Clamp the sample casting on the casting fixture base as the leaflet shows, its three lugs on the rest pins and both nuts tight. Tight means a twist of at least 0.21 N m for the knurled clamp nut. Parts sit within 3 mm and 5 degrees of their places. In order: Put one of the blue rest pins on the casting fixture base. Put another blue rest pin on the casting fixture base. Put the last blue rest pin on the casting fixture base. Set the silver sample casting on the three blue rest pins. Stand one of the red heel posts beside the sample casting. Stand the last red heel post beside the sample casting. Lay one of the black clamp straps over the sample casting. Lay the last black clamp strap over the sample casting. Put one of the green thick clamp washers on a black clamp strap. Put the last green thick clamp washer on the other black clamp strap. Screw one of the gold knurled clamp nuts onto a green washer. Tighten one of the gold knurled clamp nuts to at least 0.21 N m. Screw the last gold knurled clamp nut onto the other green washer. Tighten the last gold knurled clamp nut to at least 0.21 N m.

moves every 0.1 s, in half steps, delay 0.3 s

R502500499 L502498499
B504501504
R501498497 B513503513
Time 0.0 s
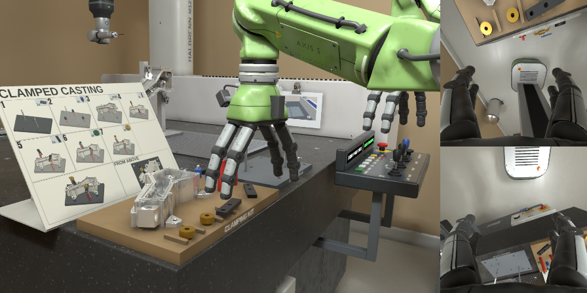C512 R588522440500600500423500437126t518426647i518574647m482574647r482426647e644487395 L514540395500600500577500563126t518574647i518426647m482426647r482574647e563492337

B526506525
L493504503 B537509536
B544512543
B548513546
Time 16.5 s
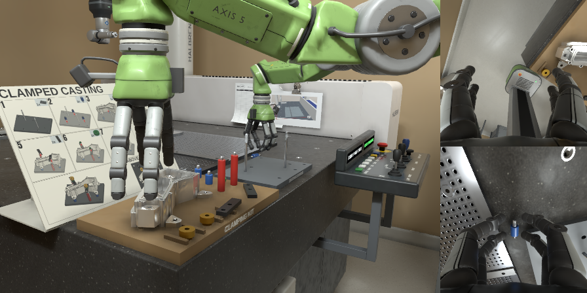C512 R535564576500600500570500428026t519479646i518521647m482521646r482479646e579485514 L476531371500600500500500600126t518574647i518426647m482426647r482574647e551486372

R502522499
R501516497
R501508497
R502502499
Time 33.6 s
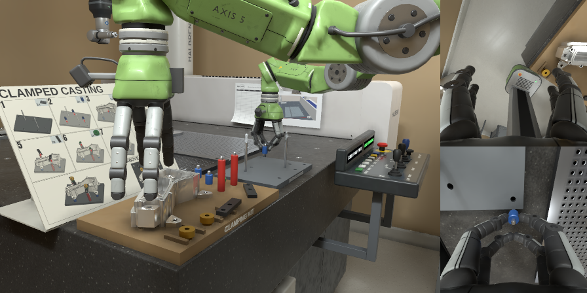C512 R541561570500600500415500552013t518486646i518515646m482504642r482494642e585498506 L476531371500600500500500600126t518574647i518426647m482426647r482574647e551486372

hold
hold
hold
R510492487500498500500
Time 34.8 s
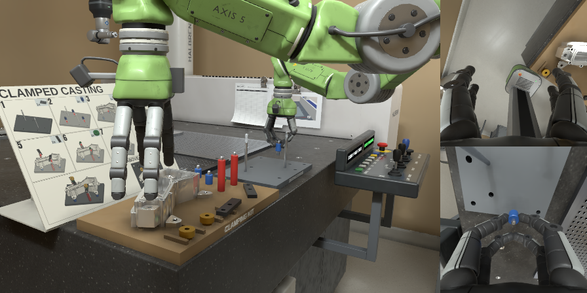C512 R551556554500600505406499534012t518486646i518515646m482504642r482494642e594505491 L476531371500600500500500600126t518574647i518426647m482426647r482574647e552486372

R510510483
R506508493499498498500
R503502497
hold
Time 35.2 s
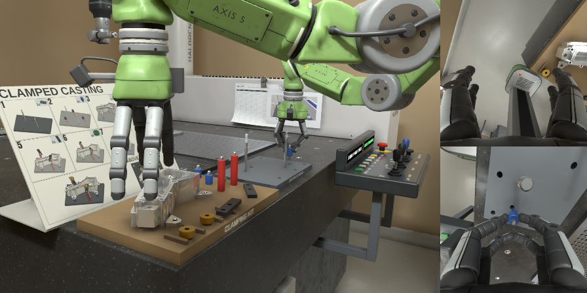C512 R556557545501600507403500524012t518486646i518515646m482504642r482494642e601509480 L476531371500600500500500600126t518574647i518426647m482426647r482574647e551486372

hold
Re501492497
hold
hold
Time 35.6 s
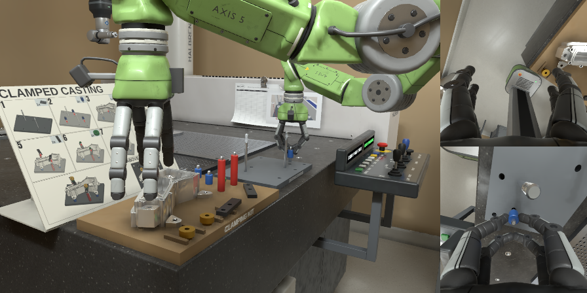C512 R556558544502600507403500523012t518486646i518515646m482504642r482494642e601509479 L476531371500600500500500600126t518574647i518426647m482426647r482574647e551486372

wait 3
R502500499
R502504499
R502506499499500503500
R502508499
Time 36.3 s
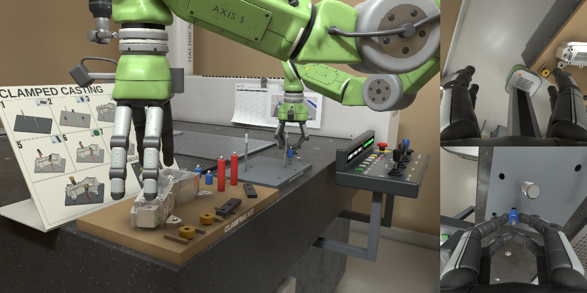C512 R556558544502600507403500523012t518486646i518515646m482504642r482494642e601509479 L476531371500600500500500600126t518574647i518426647m482426647r482574647e551486372

R502510499
R501510497
R501510497
R502508499
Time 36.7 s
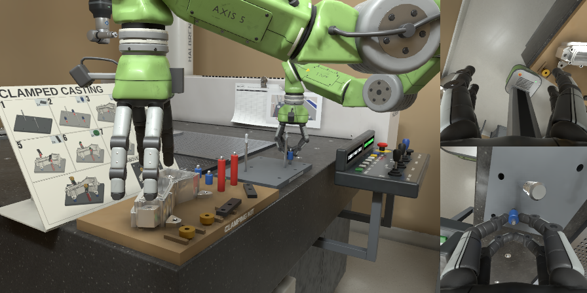C512 R557560544501600506403499523012t518486646i518515646m482504642r482494642e602509479 L476531371500600500500500600126t518574647i518426647m482426647r482574647e551486372

R502508499
R502510499
R502508499
hold
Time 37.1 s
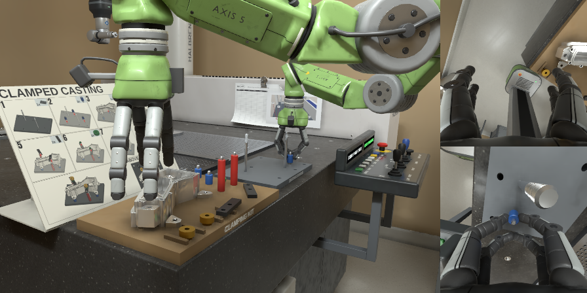C512 R556563544501600506403499523012t518486646i518515646m482504642r482494642e602510479 L476531371500600500500500600126t518574647i518426647m482426647r482574647e551486372

hold
Rt500512495i500483493m500490495r500511495
R502500499t500499500i500499500m500499500r500501500
Ri500501500m500501500r500499500
Rt500499500i500501500m500501500r500499500
